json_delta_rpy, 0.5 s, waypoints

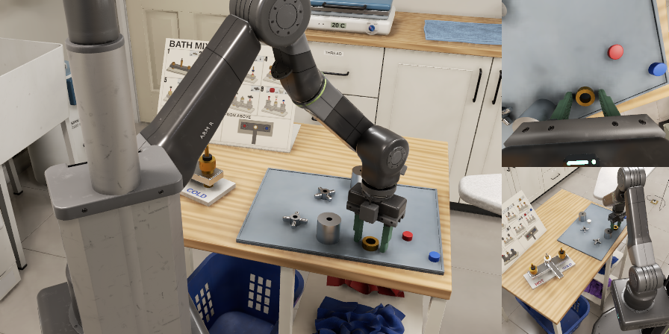R 43 -544 23, 0 0 -100, -88 -48 0, 50. Base. Camera -660 67 737, 78 -36 -51, -42 -91 0

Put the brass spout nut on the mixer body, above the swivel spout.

{"arm": {"position": {"x": -0.3, "y": 0.0, "z": -0.3}, "rotation": {"roll": 0.0, "pitch": 0.0, "yaw": -0.1}, "grip": 0.22}, "base": {"forward": -0.2, "left": 0.5, "turn_left": 0.0}}
